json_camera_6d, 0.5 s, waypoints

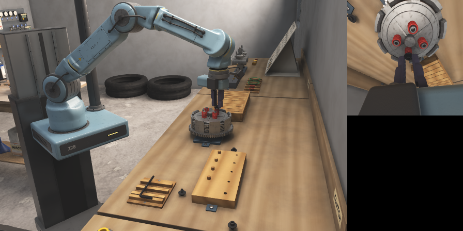R 152 -41 1072, 5 93 35, -71 -21 67, 14. Base. Camera 460, -5 -93 -35
{"arm": {"position": [0.152, -0.041, 1.072], "rotation": [-0.703, 0.285, -0.652, -0.710, -0.212, 0.672], "gripper": 0.014}, "base": [0.000, 0.000, 0.000]}

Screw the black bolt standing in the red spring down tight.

{"arm": {"position": [0.153, -0.044, 1.078], "rotation": [0.314, 0.322, -0.893, -0.948, 0.158, -0.276], "gripper": 0.014}, "base": [0.000, 0.000, 0.000]}
